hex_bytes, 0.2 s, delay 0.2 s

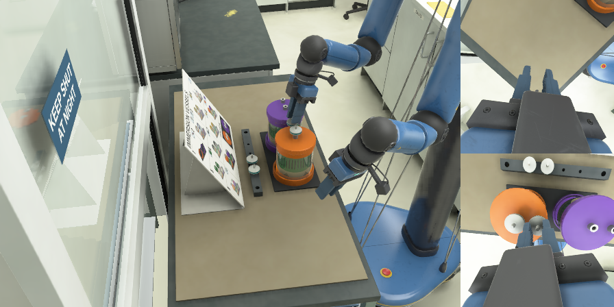R 156 820 1143, -22 97 -9, -36 0 93, 20. L 199 807 804, -40 90 16, 79 25 56, 25. Base. Camera 1026, -3 64 77, 100 5 0

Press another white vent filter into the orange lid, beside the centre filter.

7F581075E800800800C828B782089E7ED7EE81DBCD800800800
